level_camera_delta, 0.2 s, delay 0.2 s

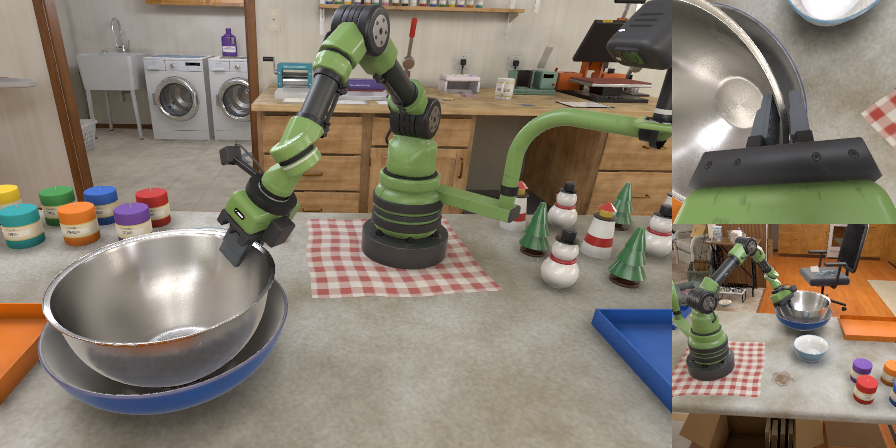R -135 297 573, -49 85 17, 52 13 84, 15. Camera 426, 1 40 91, 100 -2 0

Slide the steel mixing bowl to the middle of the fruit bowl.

R499508499499500500513
